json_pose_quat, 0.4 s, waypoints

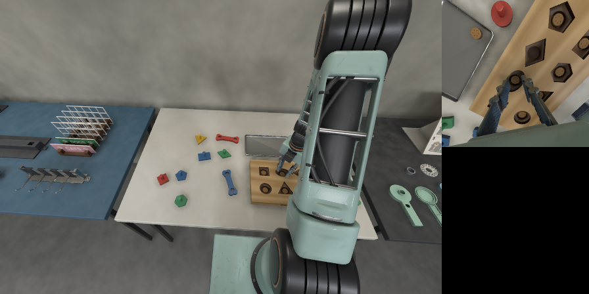R 423 -114 56, 0 -1 -100, -65 -76 1, 33. Base. Camera -5 140 751, 61 4 -79, 7 -100 0
{"arm": {"position": [0.423, -0.114, 0.056], "rotation": [0.005, 0.939, -0.345, 0.001], "gripper": 0.033}, "base": [0.000, 0.000, 0.000]}

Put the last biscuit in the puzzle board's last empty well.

{"arm": {"position": [0.434, -0.117, 0.073], "rotation": [0.005, 0.926, -0.378, 0.001]}}
